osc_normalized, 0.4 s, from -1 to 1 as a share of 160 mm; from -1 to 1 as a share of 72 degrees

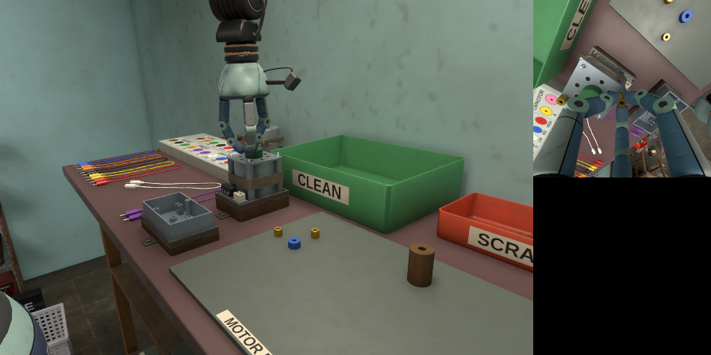R 459 144 140, -1 0 -100, -99 -12 1, 8, tips 0 -12 146, 11 6 146, -10 6 146. Base. Camera 93 -427 300, 55 77 -31, 80 -59 -5

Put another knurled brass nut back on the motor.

[-0.001, 0.000, -0.062, 0.000, 0.000, 0.000, 1.00, 0.000, 0.000, 0.000, 0.000, 0.000, 0.000, 0.000, 0.000, 0.000, 0.000, 0.000, 0.000]
